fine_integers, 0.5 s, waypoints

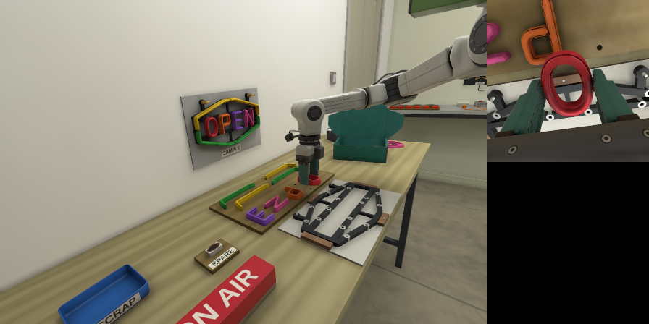R 730 -4 69, 0 0 -100, -1 -100 0, 58. Base. Camera 391 653 396, 66 -67 -33, -73 -68 -9
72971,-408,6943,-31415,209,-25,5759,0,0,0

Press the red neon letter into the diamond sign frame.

62983,9230,6887,-31428,204,-25,4759,1,-4,-2
